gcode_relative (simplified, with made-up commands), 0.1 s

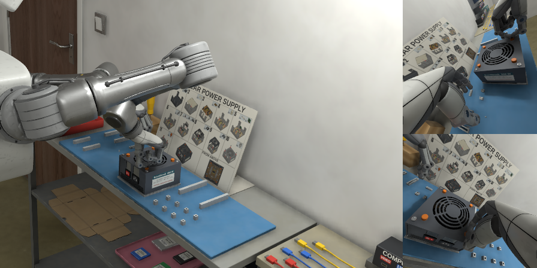R 533 -58 107, 0 0 -100, 97 -23 0, 0, tips 19 43 121, 20 56 122, 7 47 72, -11 45 64. L 634 165 107, 0 0 -100, -63 78 0, 62, tips 12 -12 134, 25 -90 135, 6 -90 135, -11 -90 131. Base. Camera -435 -1270 922, 64 65 -41, 74 -67 9

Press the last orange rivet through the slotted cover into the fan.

T1 G91 G1 X0.2 Y-0.3 Z-2.1
T1 M100 (thumb) 1.6 7.6 -3.8
T1 M100 (index) 1.1 -7.0 -4.9
T2 G91 G1 X0.0 Y0.0 Z0.0 A0.0 B0.0 C0.0 S61.5
